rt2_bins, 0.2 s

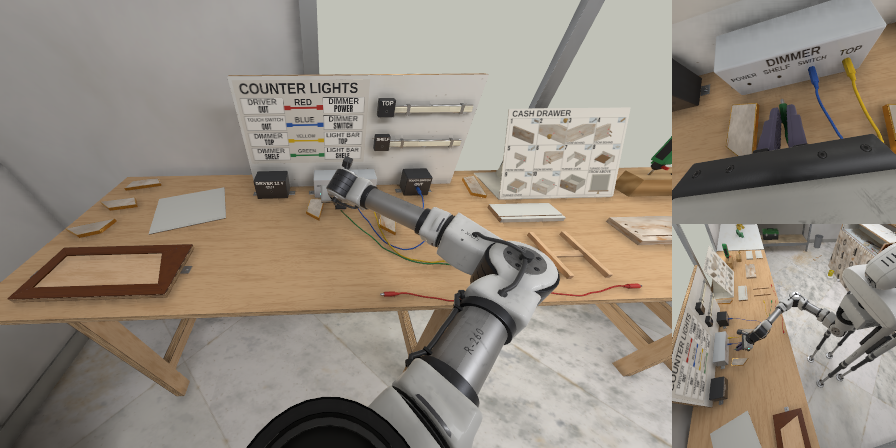R 905 -61 48, 74 -1 -67, -3 -100 -1, 10. Base. Head -4 41. Camera 255 -6 504, 75 -5 -66, -7 -100 0

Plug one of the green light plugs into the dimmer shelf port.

0 141 127 124 128 128 126 255 128 128 128 128 128
